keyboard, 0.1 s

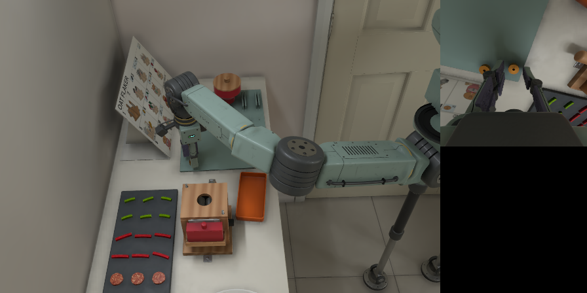R -128 933 848, 0 100 0, 28 0 -96, 36. Camera 1728, -4 73 69, 100 5 0

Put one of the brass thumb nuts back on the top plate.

> f3
